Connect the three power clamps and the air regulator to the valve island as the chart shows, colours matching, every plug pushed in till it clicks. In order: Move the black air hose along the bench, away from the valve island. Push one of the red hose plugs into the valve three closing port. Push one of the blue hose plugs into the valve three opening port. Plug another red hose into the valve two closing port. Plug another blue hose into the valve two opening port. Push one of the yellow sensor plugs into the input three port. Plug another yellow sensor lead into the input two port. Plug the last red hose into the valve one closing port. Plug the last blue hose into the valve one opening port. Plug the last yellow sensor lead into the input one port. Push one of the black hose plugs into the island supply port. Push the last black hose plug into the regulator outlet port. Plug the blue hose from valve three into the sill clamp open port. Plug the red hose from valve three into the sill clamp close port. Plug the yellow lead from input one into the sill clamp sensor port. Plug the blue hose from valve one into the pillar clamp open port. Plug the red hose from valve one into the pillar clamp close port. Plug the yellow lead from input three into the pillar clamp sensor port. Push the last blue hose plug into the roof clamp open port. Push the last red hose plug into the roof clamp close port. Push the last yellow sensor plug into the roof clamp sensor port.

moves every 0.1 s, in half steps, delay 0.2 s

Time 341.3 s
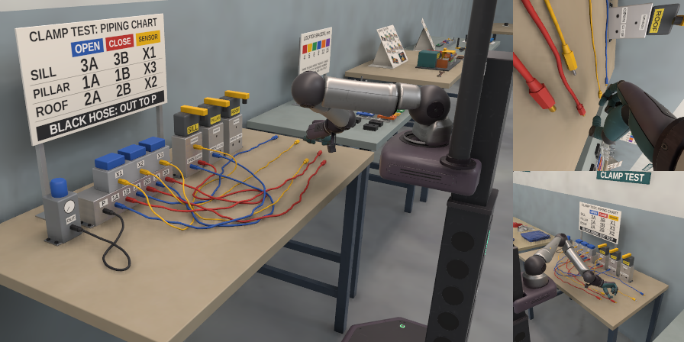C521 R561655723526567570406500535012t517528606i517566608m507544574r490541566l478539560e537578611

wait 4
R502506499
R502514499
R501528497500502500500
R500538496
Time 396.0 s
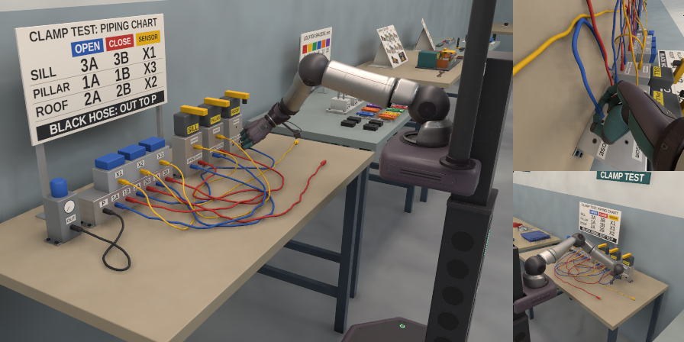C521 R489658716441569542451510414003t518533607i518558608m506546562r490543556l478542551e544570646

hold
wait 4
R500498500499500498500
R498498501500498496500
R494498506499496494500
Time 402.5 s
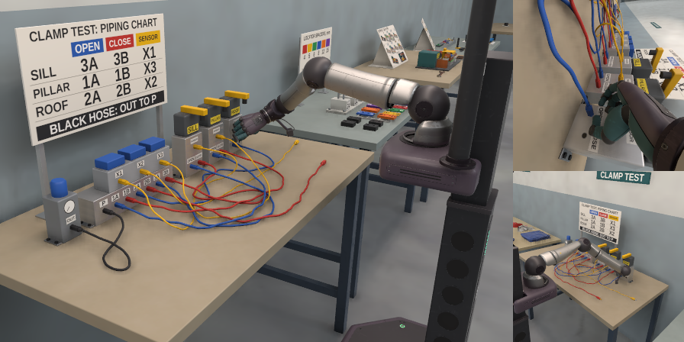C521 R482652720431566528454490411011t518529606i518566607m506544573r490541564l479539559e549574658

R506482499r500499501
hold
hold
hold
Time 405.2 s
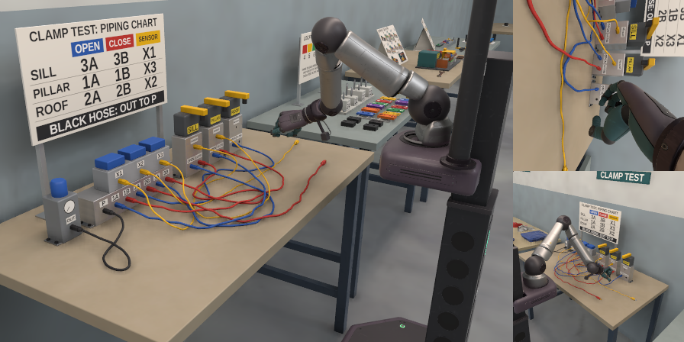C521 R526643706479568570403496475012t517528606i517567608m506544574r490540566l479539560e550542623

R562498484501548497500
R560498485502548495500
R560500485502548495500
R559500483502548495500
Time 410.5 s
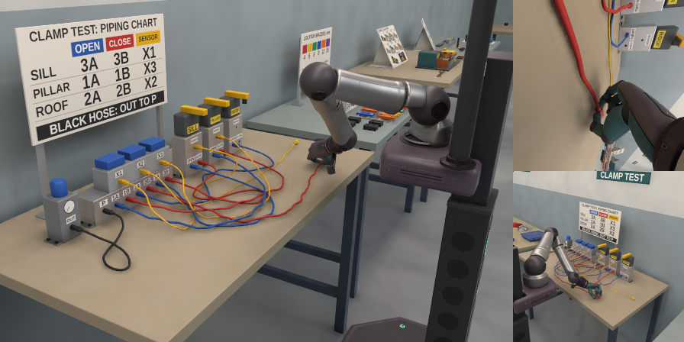C521 R562663697532566568409500542002t519534606i519559607m506544563r491541557l479541552e541568595

R446450530509466500500t499506496i500494497r500501499
R435464536509458500500t500507496i502493496r500502499
R429474537512454500500t500509495i502492495
R427480538512452500500t500511494i502490494
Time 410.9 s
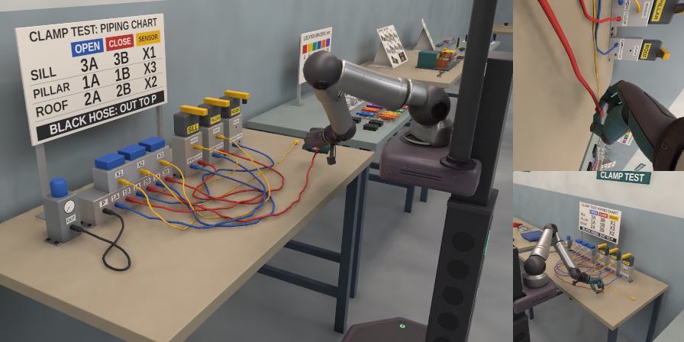C521 R555654700523563574405499530003t518534606i518559608m506545562r490542556l478542551e543561595

R426480539512452500500t501512493i502489493
R426480539509452500500t501514492i502487492
R427480541509452500500t501515491i502486491e488520557
R427480541509452500500e489524559
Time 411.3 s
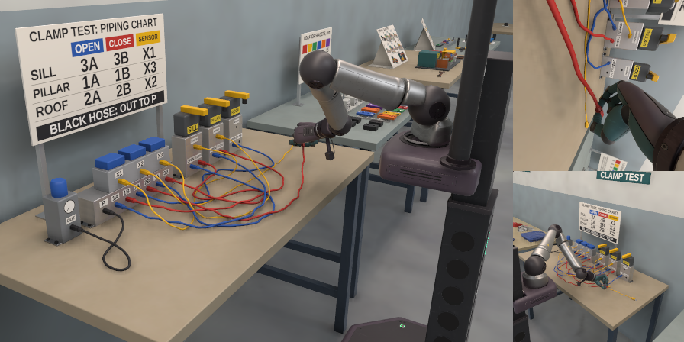C521 R542650707502558582400499504003t518534606i520559607m506545562r490543555l478542551e542562603

R427482541510452501500t502516491i500484491e489528559
R428482540510452501500e491528562
R429486537509450500500
R434490534505450497500
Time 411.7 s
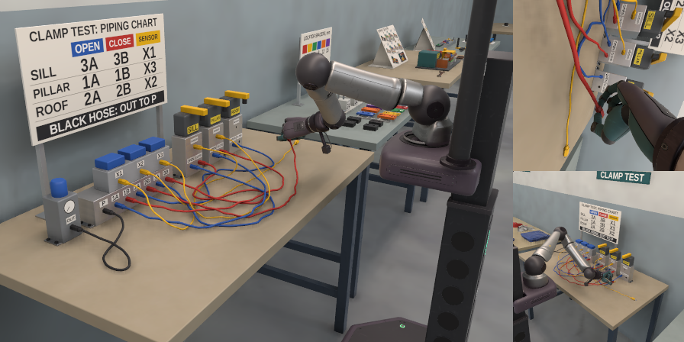C521 R528647713480553582403500477003t517534606i519559608m506545562r490543555l478542551e540565611

R439500530500450496500t502515491i503485491
R447508525493452492500t502517490i504484490
R452514520488454491500t502515491i503485491
R455516518487454489500t501517490i503484490
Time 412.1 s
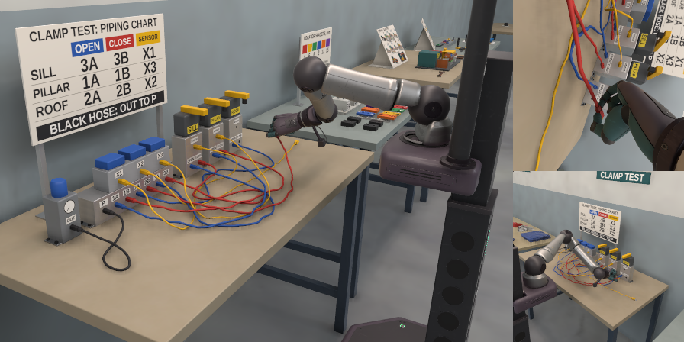C521 R516646718459552575413503451003t518534606i519558608m506545562r490543555l478542551e539569622

R457518517487454489500
R459520516487454489500t501515491i503486491
R457524517487456489500t501514492i502487492
R452530520487460489500t501512494i502489494e517550571
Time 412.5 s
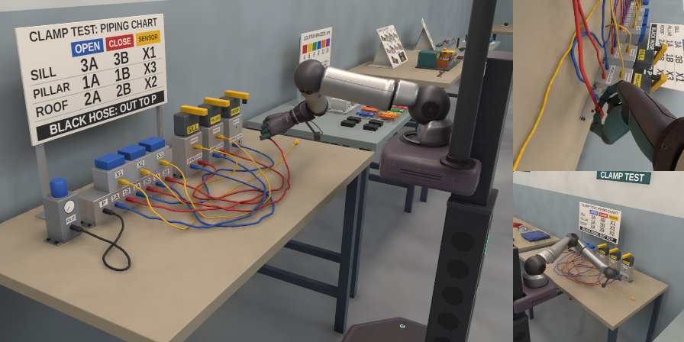C521 R509649720446558561427504432003t518534606i519558608m506545562r490543555l478542551e540574634

R448534522490466490500t500508496i501493496
R449536524491476491500
R456532520494486494500
R468524516495492496500t501510495i502491495
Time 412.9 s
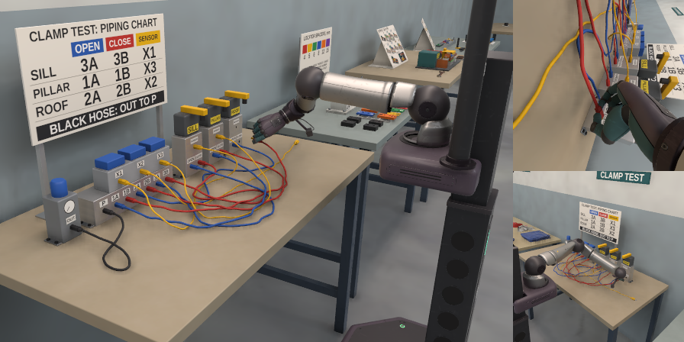C521 R499655723438567541446502416003t518534606i518558608m506545562r490543555l478542551e542581645

R480514509t501511494i502489494
Rt501508496i502492496
hold
Rt500508496
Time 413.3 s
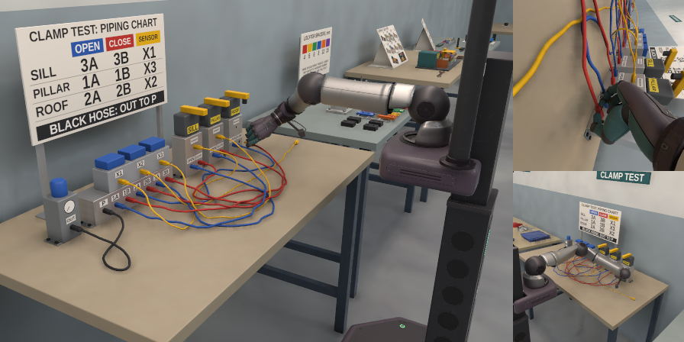C521 R493659726438569536451501413003t518534606i518558608m506545562r490543555l478542551e545586652

hold
hold
hold
hold
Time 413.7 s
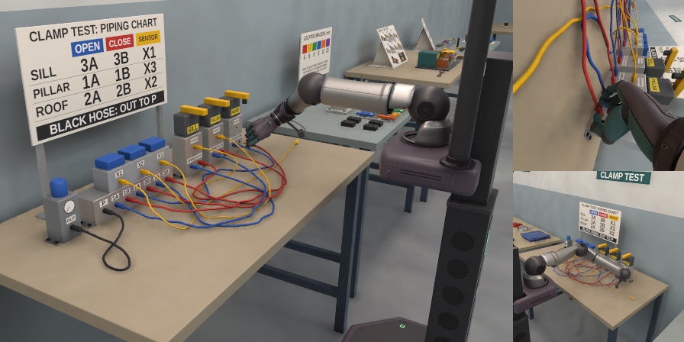C521 R493659726438569536451501413003t518534606i519558608m506545562r490543555l478542551e545586652

hold
hold
hold
hold
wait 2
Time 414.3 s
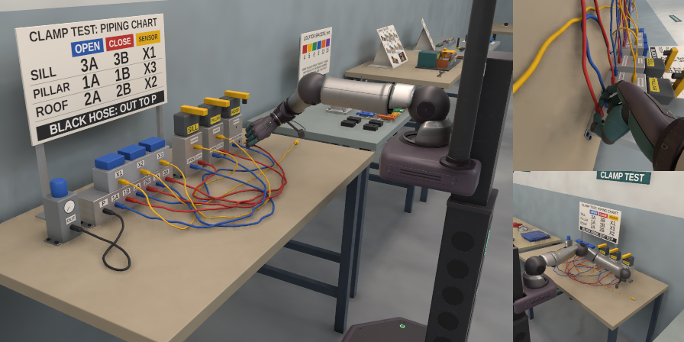C521 R493659726438569536451501413003t518534606i519558608m506545562r490543555l478542551e545586652

R501498502499500498500
R497498504498498497500
R492496507499498494500
R487496510499498494500
R484496509
R484498509
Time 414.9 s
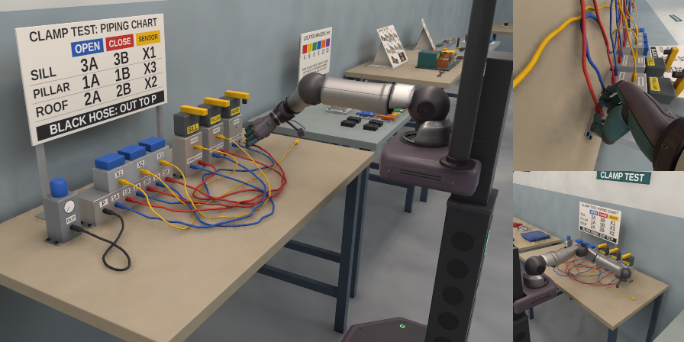C521 R493659726439570536451501413003t518534606i519558608m506545562r490543555l478542551e545587653

R486498508
R489498509
R492498507
R493498504
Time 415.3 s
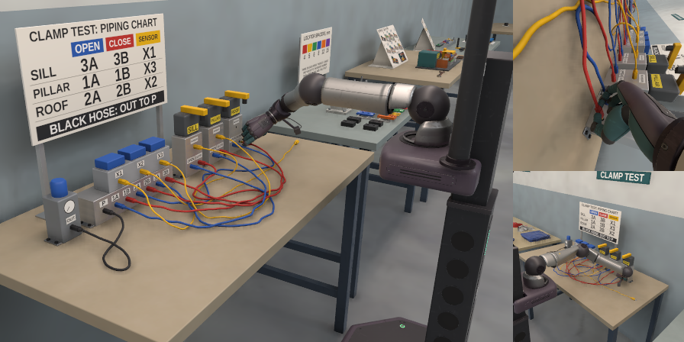C521 R490659728440572535452502413003t518534606i519558608m506545562r490543555l478542551e546587655

R495496503
R495496503
Rt501508496
R497496502t502510495i501490494
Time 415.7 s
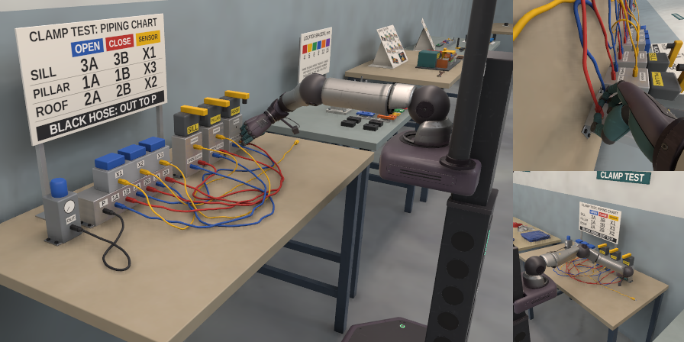C521 R488659729440572535452502413003t518534606i519558608m506545562r490543555l478542551e547588656

Rt501512494i501488493
Rt502514493i502487492
Rt501515492i503486492
Rt501517490i503484490
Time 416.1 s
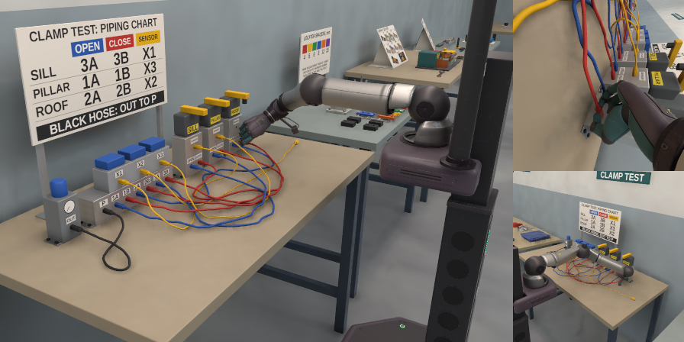C521 R488659729440572535452502413003t518534606i518559608m506545562r490543555l478542551e547588656

hold
Ri503484490
R501498502t501517491
hold
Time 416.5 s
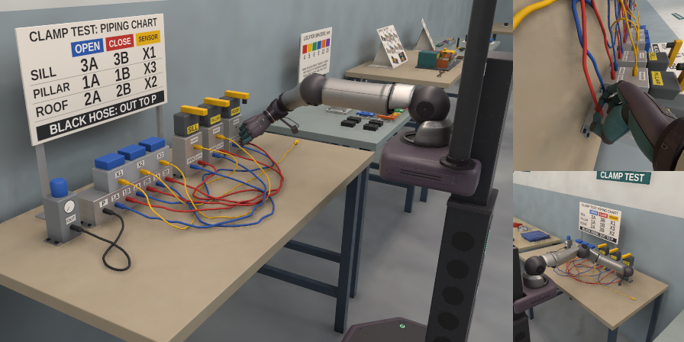C521 R488658729440572535451502413003t519534606i520558608m506545562r490543555l478542551e547588656

hold
hold
R497498504498500501500t502521486i505480486
R492496507497500504500t502522485i505479485
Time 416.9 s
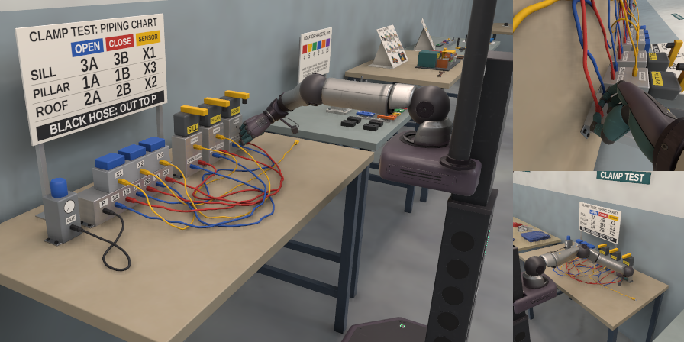C521 R488659729440572535452502412003t519534606i518559608m506545562r490543555l478542551e547588656

R490496510497500506500t502523485
R488494511496500509500
R489496513493500513500
R488496511492500514500
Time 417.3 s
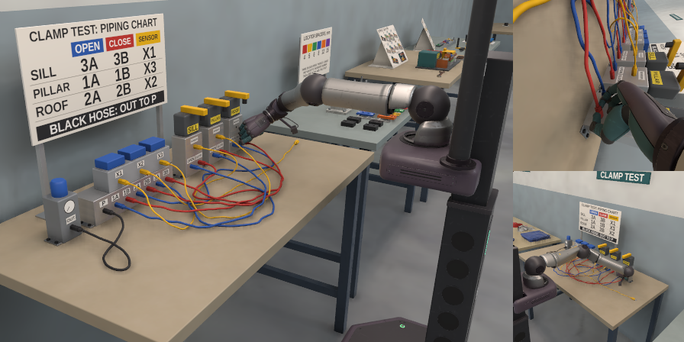C521 R487658729439572534452501412003t519534606i518558608m506545562r490543555l478542551e547588657

R489496513491502517500
R490494515491502517500
R490496515491502517500
R493498513493502516500
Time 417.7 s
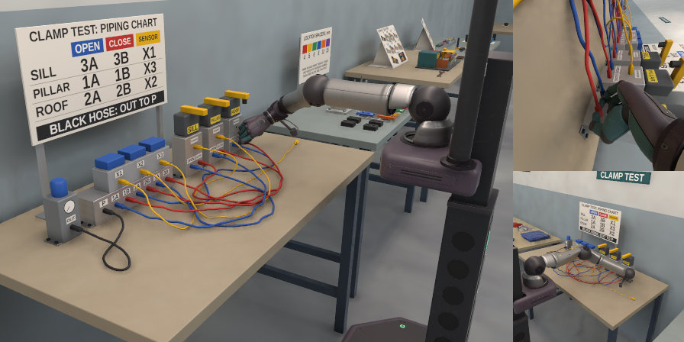C521 R486658729435570531453495412002t521534606i518559607m506545562r490543555l478542551e549590661

R495498512493502516500
R495500512493502513500
R495498512494502510500
R496498514
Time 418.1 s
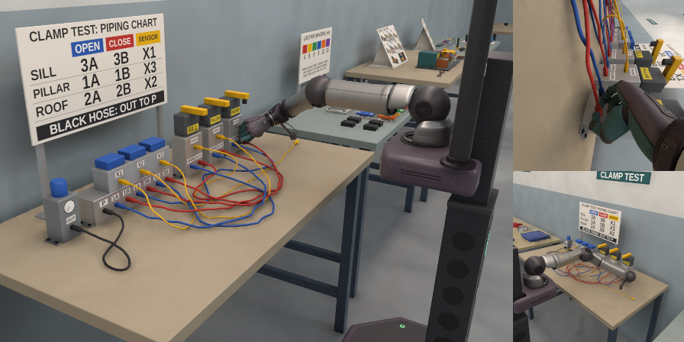C521 R485658730429565528453485413002t521535606i518559608m506545562r490543555l478542551e552591664

R497498515
R497500515
hold
R497500515
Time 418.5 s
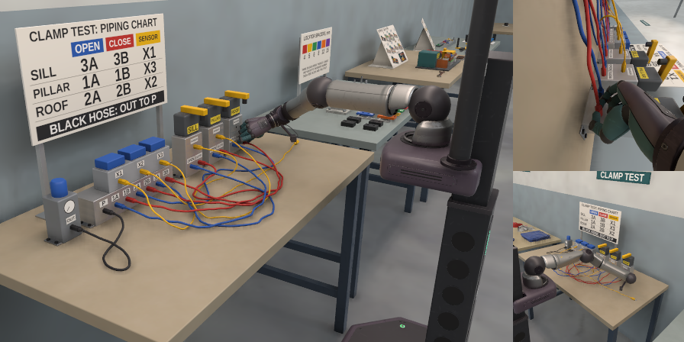C521 R485658730426562526454481413002t521535606i518559607m506545562r490543555l478542551e553592666

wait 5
R497500511t499511494i502487494
R499500507t500499500i500499500
R500500504500500500500t500498500i500502500
R502500499t500495501i500503500
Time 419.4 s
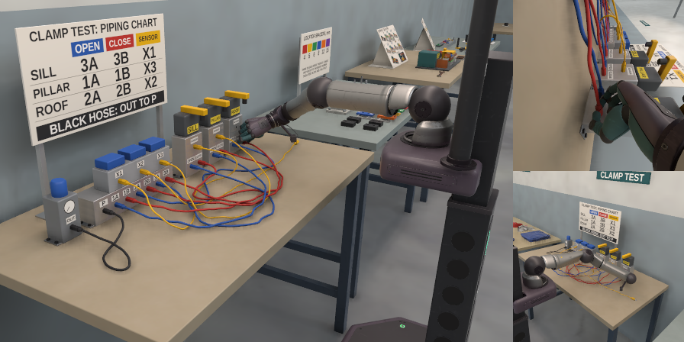C521 R485658731426562526454481413002t522536605i518561608m506545562r490543555l478542551e553593666

Rt500495501i500503500
R504496495
R507490496t500498500
R508480498t499499500m500499504r500498504l500499503
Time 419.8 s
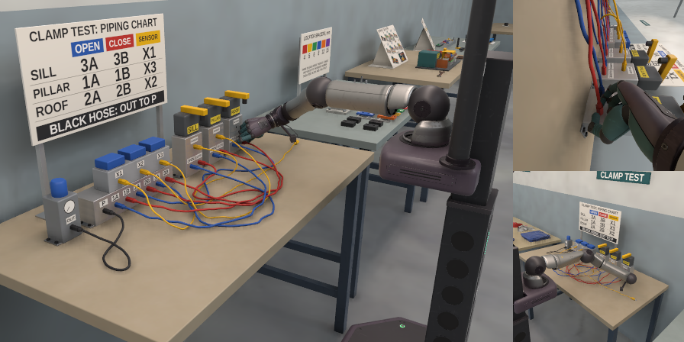C521 R485659731426562526454481413008t522531606i518564608m506545562r490543555l478542550e553592666

R513466499t497499500m500499506
R516452500m500500507r500498507l501498506
R521446500m500500506r500500504l500499503
R519448501t499499500m500500505r500500504l501498503
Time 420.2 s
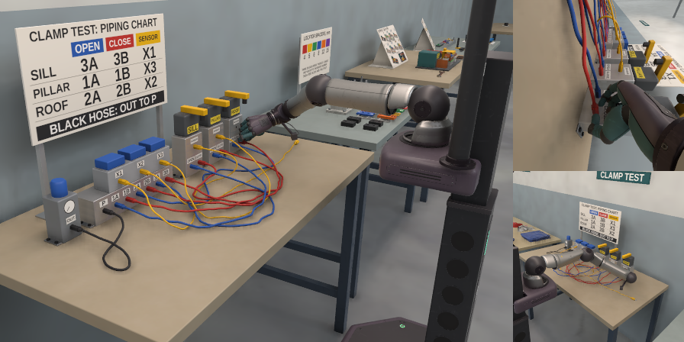C521 R486655731426562526454481413009t520530606i518565608m506544567r490541559l478541553e552590665

R516458500t499499500m500500504l501499503
R512470500r500500502
Rm500500501r500500502
Rl500500501
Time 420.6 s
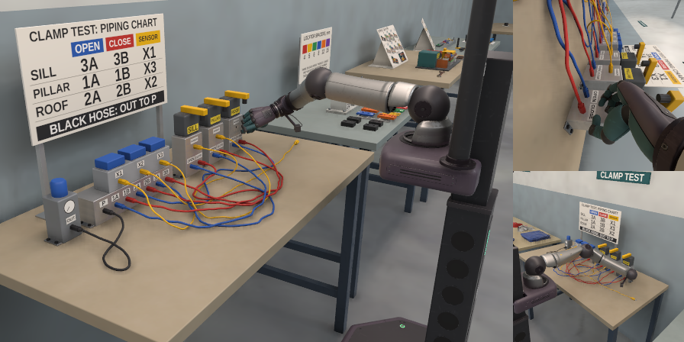C521 R489647731426562526454481413010t518529606i518565608m506544573r490541564l479539558e552585664

R502496499r500499501
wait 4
R509496495t499499500i499502500
R519494489
R539490480e487488477
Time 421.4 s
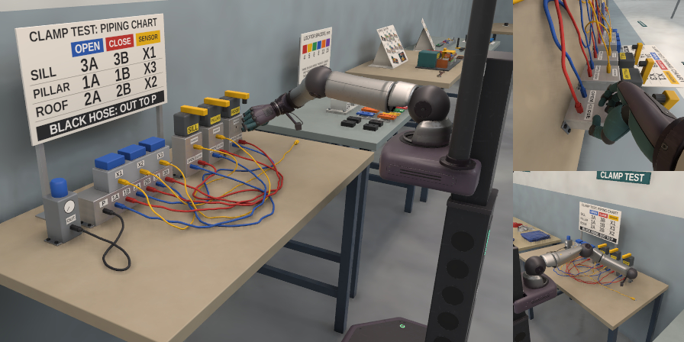C521 R489646731426562526454481413010t518529606i518565608m506544574r490540566l479539559e551583663

R556486473500502500500
R570484474501514497500
R577484482501526497500
R566488495502536495500
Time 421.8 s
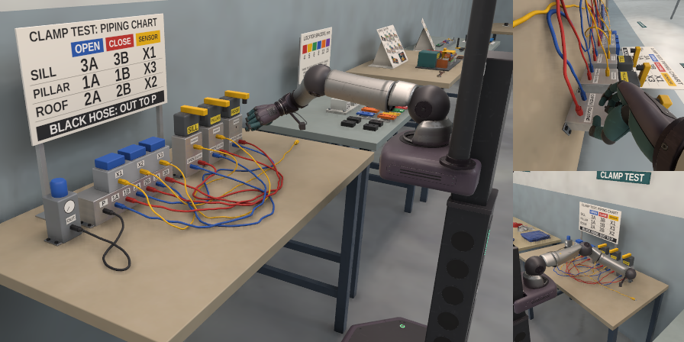C521 R494645729426562526454481413012t517528606i517567608m506544574r490540566l479539559e550581661

R551494508501542493500
R538498518501544493500
R533500523501546493500
R533500523501546493500
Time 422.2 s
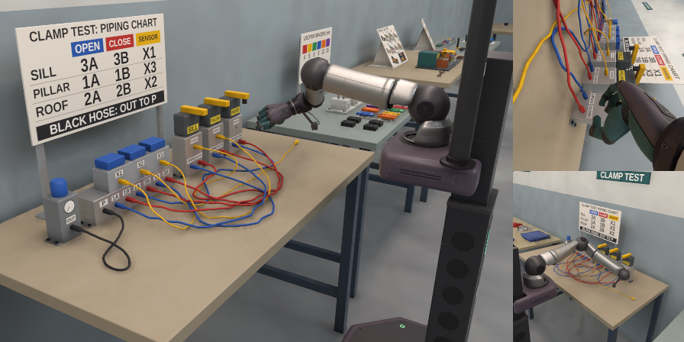C521 R505643728433563539439483423012t517528606i517567608m506544574r490540566l479539559e546575653

R533498523501548493500e486480455
R533498523501548493500e487484457
R532498524501546493500e487486457
R532498524501546493500
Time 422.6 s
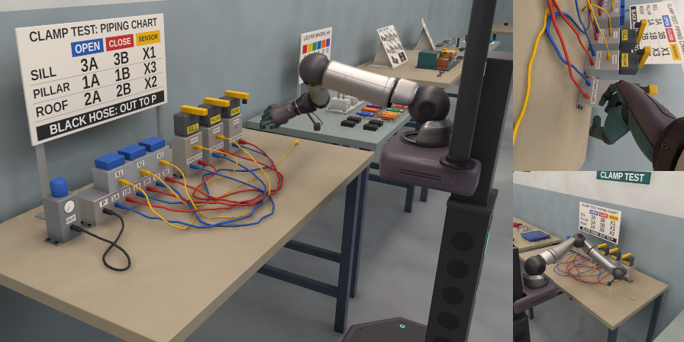C521 R510643732446565553423485438012t517528606i517567608m506544574r490540566l479539559e545570647

R532498524501546493500
R533500523501548493500
R533498523501548493500
R533498523501548493500
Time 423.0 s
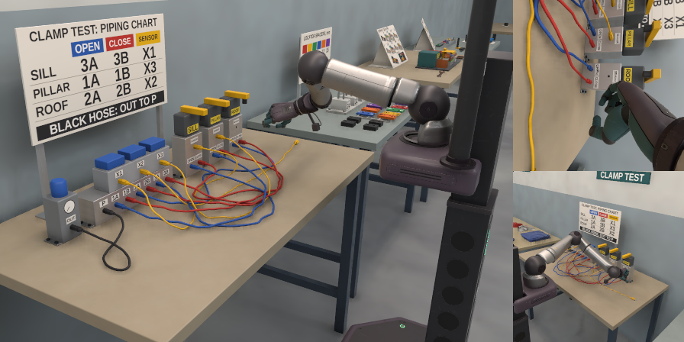C521 R516643737466567566407489464012t517528606i517567608m506544574r490540566l479539559e543568640

R533498523502546492500
R533498523502546492500
R532498524502546492500e493502467
R532498524502548495500
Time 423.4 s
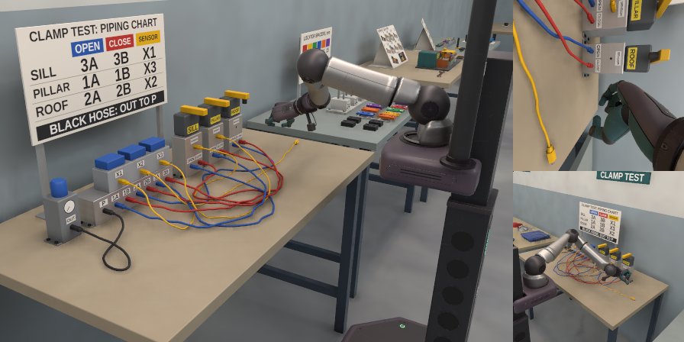C521 R522643741488568572401493490012t517528606i517567608m506544574r490540566l479539559e542565634

R532500524502548495500
R535506526502546495500
R540514530501544493500
R547532535501536493500
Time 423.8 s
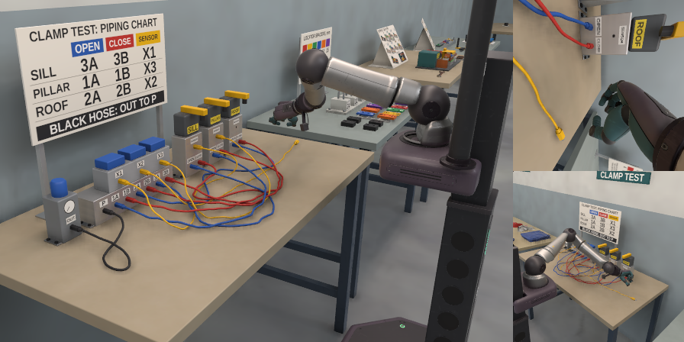C521 R528643745510568573401497516012t517528606i517567608m506544574r490540566l479539559e541565629

R551548538500528496500
R547556535501516497500
R540552530
R528540521e494554517
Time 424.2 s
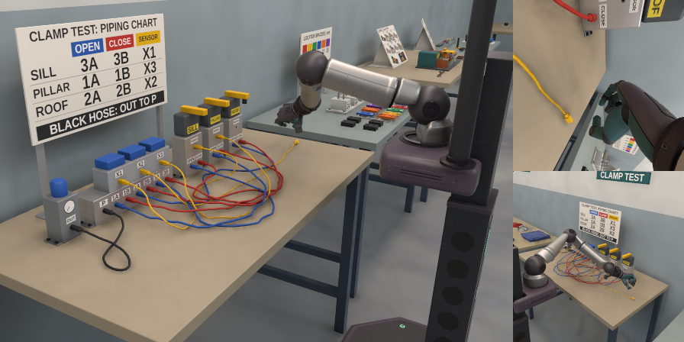C521 R536648750528567569407500537012t517528606i517567608m506544574r490540566l479539559e541567631

R521526513
R510514506
hold
R503502501
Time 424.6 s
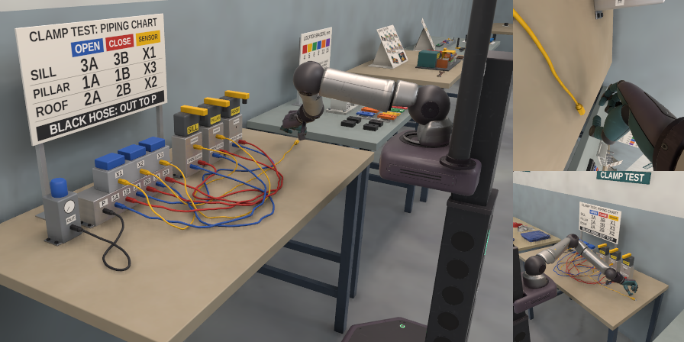C521 R541655755531567568409501540012t517528606i517567608m506544574r490540566l479539559e540576634

hold
hold
hold
hold
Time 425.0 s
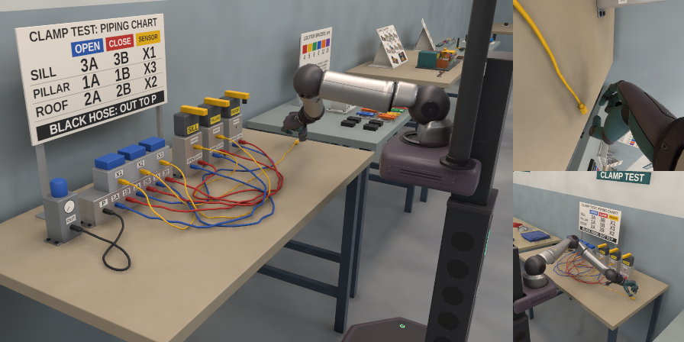C521 R541656755530567568409501540012t517528606i517567608m506544574r490540566l479539559e540577635

R502504499
R503512496500498500500
R503526496501496502500
R502536495501494502500
R503540496
R503538496
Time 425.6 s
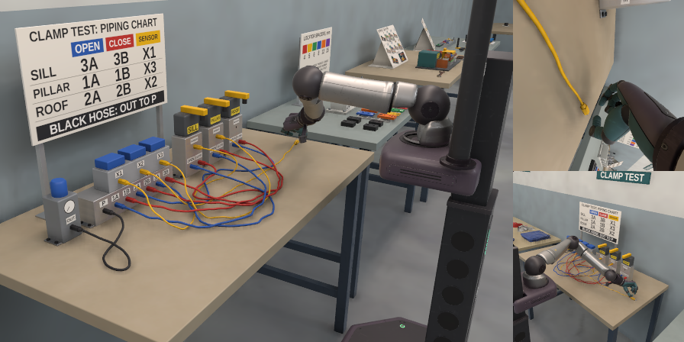C521 R541657755530567568408501540012t517528606i517567608m506544574r490540566l479539559e539579634

R502532499
R502522499
R502514499
hold
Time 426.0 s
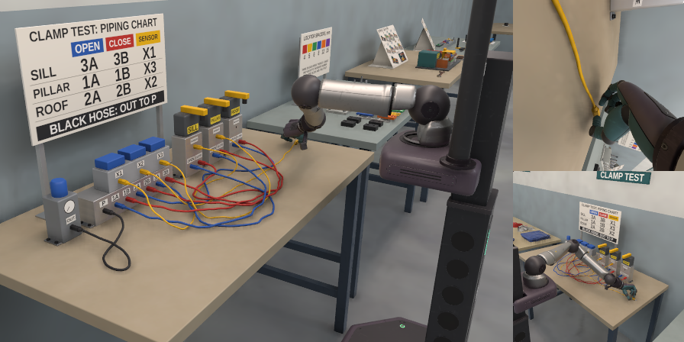C521 R541664754528567569407500538012t517528606i517567608m506544574r490540566l479539559e539586634

hold
Rt501499501i500499500
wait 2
Rt501504500i501495500
hold
Rt501504500i501495500
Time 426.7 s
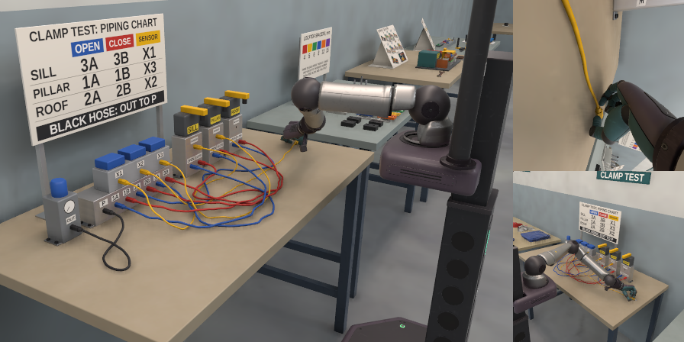C521 R541665754528567569407499538012t517528606i517566608m506544574r490540566l479539559e539587634

Ri501495500
Rt500502500
Rt500498500i500495500
Rt500497500i500495500
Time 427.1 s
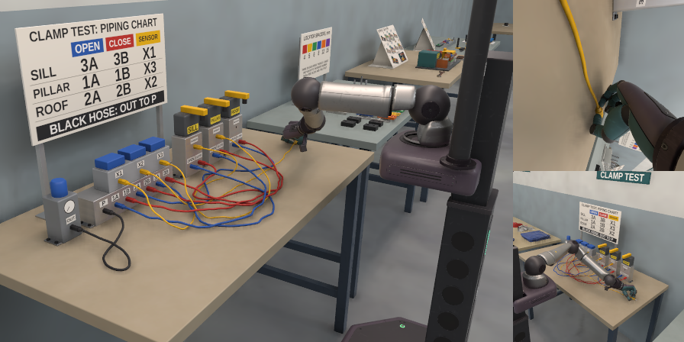C521 R541665754528567569407499538006t517532606i518563608m506544574r490540566l479539559e539587634

Rt501502499i501497498
Rt502512495i502490494m500500498r500500498l500501498
Rt502519491i503484490m500500497r500500497l501500497
Rt503519490i504483490m500500497l501500497
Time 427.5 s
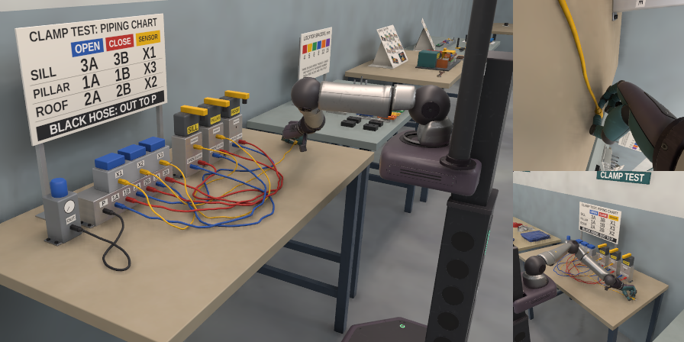C521 R541665754528567569407499538006t517530606i518560608m506544574r490540566l479539559e539587634

Ri503483490m500500497r500500497l501500497
Rm500500497r500500497
Rt503518490m500500497r500500497l500500498
Rm500500497r500500497l500500498
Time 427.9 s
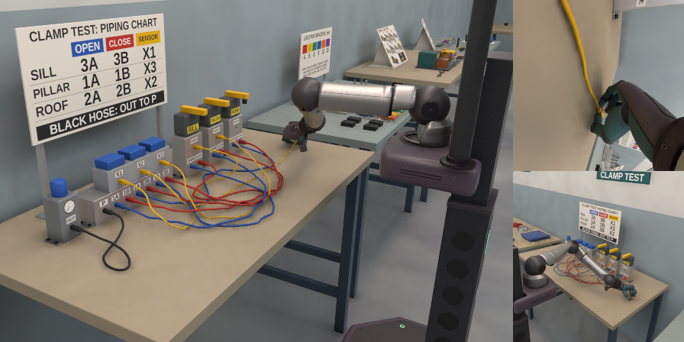C521 R541665754528567569407499538003t517534606i519559607m506544571r490540563l479539556e539587634

hold
R504502500i503483490m500500497r500501497l500501498
R504496500
R504484500t503516491i503484491m500500497
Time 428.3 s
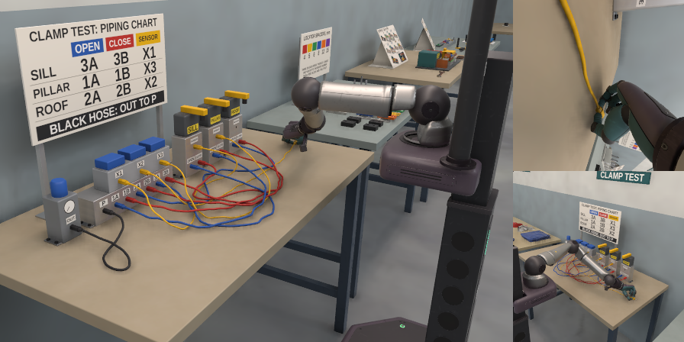C521 R541665754528567569407500538002t517534606i519559607m507544566r491540559l479539553e539587634

R502462499502498499500m500501498r499501499l500501499
R499438498505494502500t501512493i502488493m500501498
R490430494509484504500t500508495i502492496r499501499l500501499e498476485
R482432489510474510500t499507496i501494497r500501499l500501499e496494481
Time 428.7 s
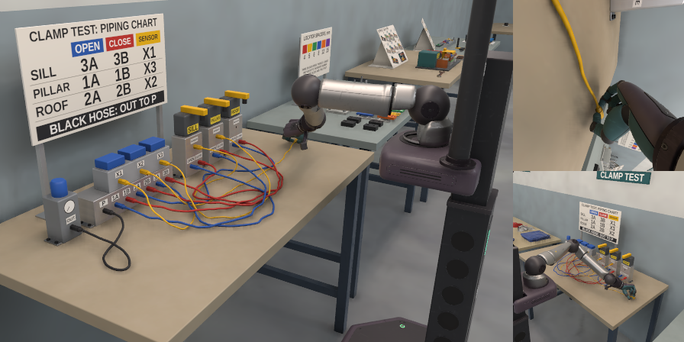C521 R541662754528566570407500537003t519534607i518559607m507544563r490541557l479541551e539585634

R476442486512464514500e498508492
R473452485513460516500i501493496r500501499e499516503
R473460485513458516500t500509494i502491495r500501500e500518509
R473464485513456516500t501511494i502490495
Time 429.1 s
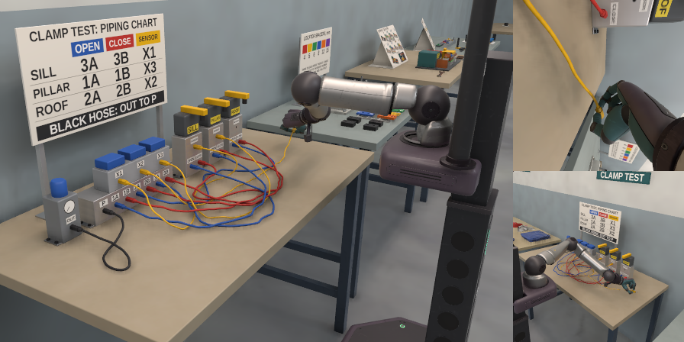C521 R538652753516564575404494526003t518534606i518559607m507545562r490542556l478542551e538582632

R472464483512456518500t501513493i502488494
R472464483512456518500t501514492i502487493
R473466485512456518500t501516490i503485491
R473466485512456518500
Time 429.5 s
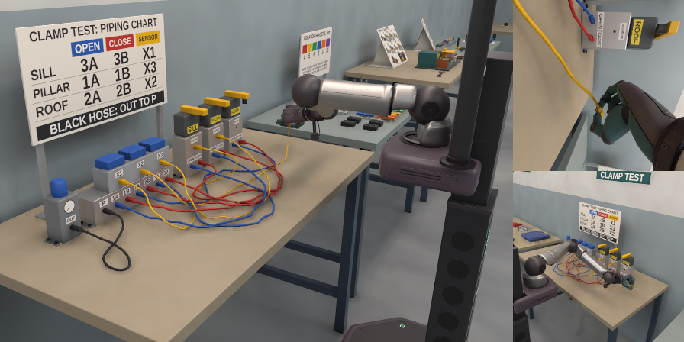C521 R531645750489557581401483498003t518534606i518559608m507545562r490543556l478542550e539584634

R472466483512456518500t501518490i503484491
R469466481511456516500e509516541
R465470474506456515500e513518539
R460478465501454513500
